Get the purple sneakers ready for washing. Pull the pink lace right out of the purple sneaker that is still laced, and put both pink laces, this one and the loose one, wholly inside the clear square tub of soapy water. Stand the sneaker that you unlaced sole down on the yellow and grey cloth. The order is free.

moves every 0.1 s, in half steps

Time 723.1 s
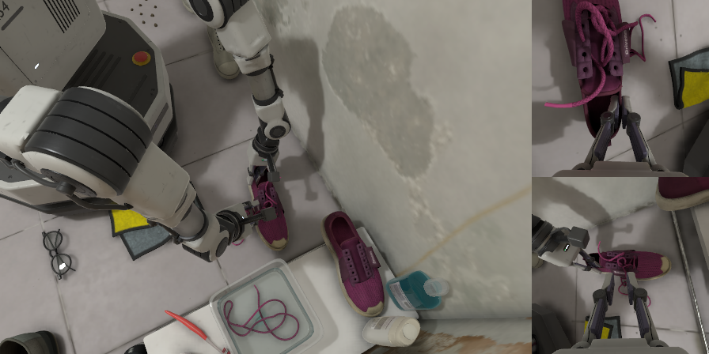C565 R504693319542576550538536415020e459576299 L503718351479593470405473483003e485597387

hold
hold
R517506510
R537514521
R546520524
R546520524
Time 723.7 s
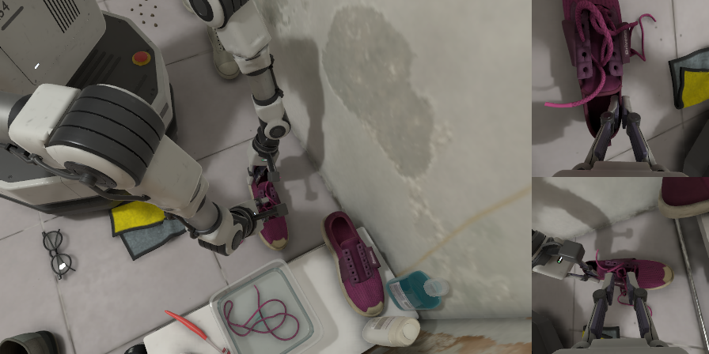C565 R511696323541576550538536415020e461580303 L503718351479593470405473483003e485597387

R543518522
R537514521
R521506512
R507500504
hold
hold
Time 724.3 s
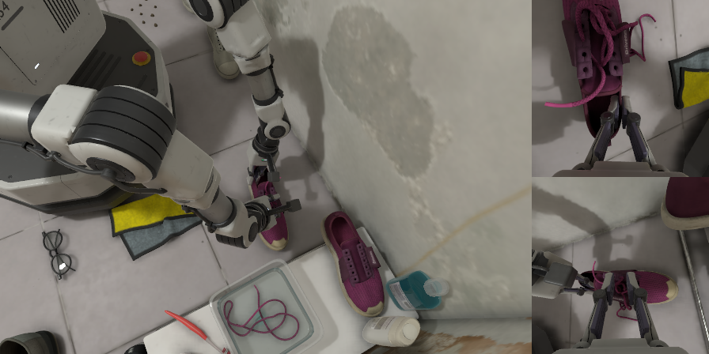C565 R518699326542576550538536415020e463586307 L503718351479593470405473483003e485597387

R509512508500500500497
R517526514500500500497
R513532517
R504528514
R500526512
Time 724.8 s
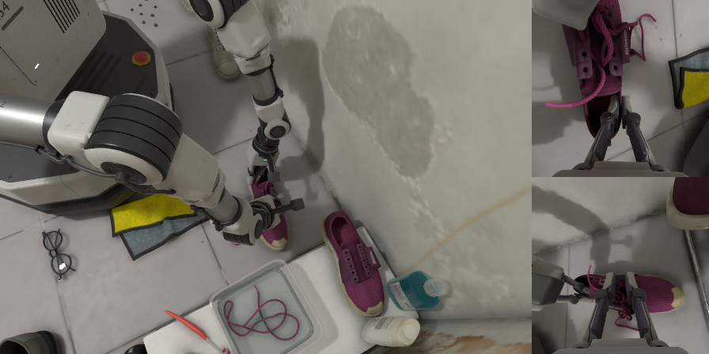C565 R520705329541576551538536415017e464592309 L503718351479593470405473483003e485597387

R496526511
R498516508
hold
hold
hold
hold
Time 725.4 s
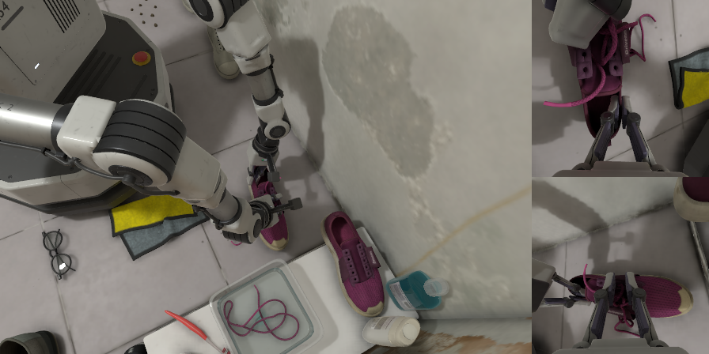C565 R520709331542576550538536415017e465596310 L503718351479593470405473483003e485597387

R500498500500500500483
R498498499
hold
hold
hold
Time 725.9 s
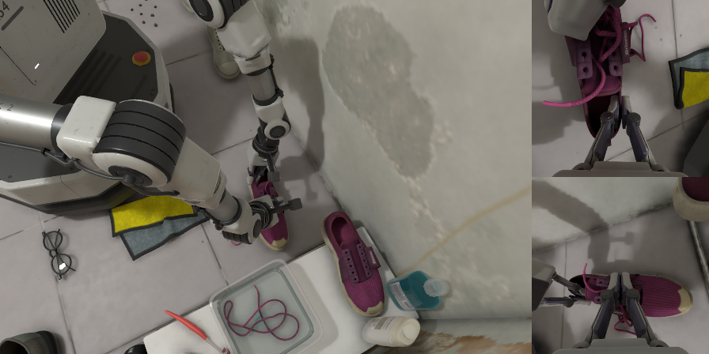C565 R520709330541576551538536415003e465596310 L503718351479593470405473483003e485597387

hold
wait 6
R498478492
R497458485
R496452482
R497458485
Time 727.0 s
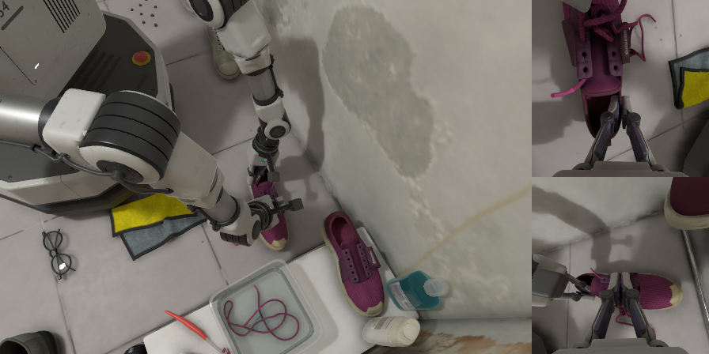C565 R519702327542576550538536415003e464590308 L503718351479593470405473483003e485597387

R499474490
hold
R500498500
hold
hold
R501480494
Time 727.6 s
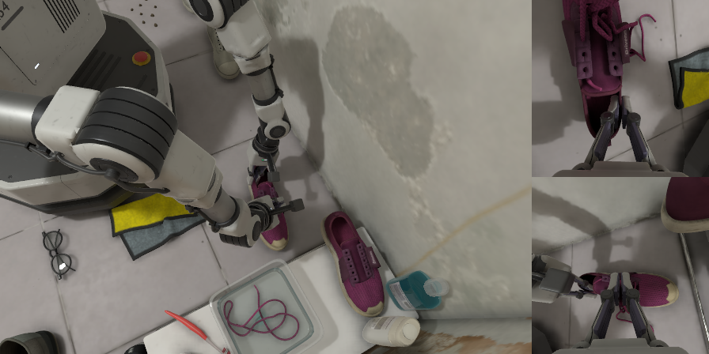C565 R519700327541576551538536415003e464587307 L503718351479593470405473483003e485597387

R502462488
R503452483
R503454483
R504458484
R502464488
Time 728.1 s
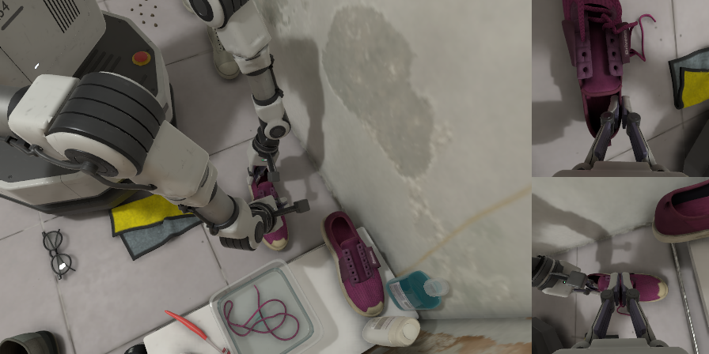C565 R520689322542576550538536415003e462578305 L503718351479593470405473483003e485597387

R501478494
R499490497
hold
hold
hold
R501480494
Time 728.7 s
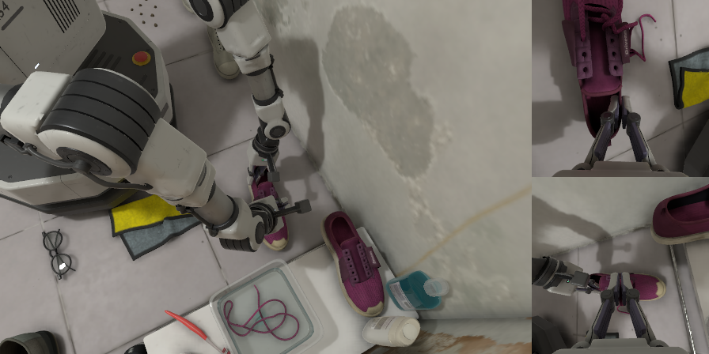C565 R520687321541576551538536415003e461576305 L503718351479593470405473483003e485597387

R502464488
R503456486
R501466489
R502478492
hold
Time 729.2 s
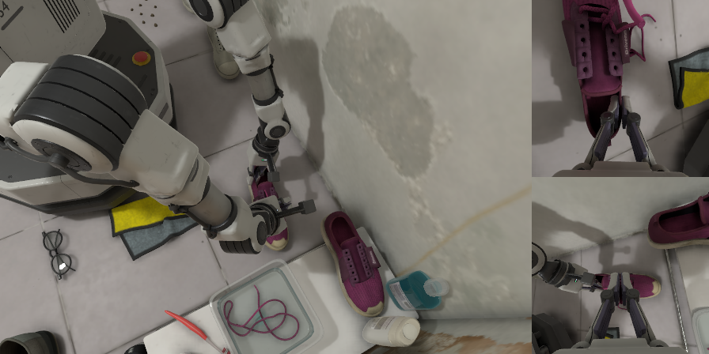C565 R521679319541576550538536415003e459570303 L503718351479593470405473483003e485597387

R500496500
hold
hold
hold
hold
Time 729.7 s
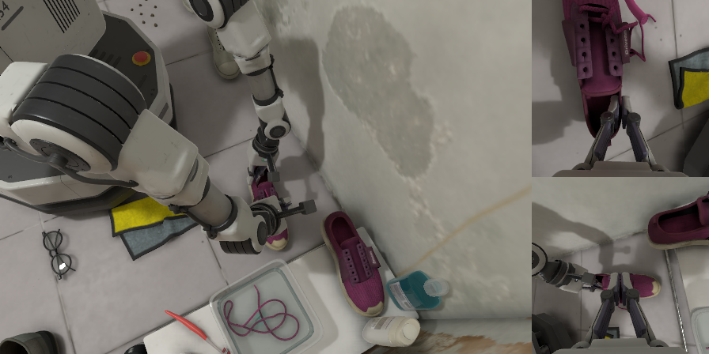C565 R521678318541576551538536415003e459570303 L503718351479593470405473483003e485597387

hold
R503500502
R524508514502502497500
R546516528502502492500
R562528540503504490500
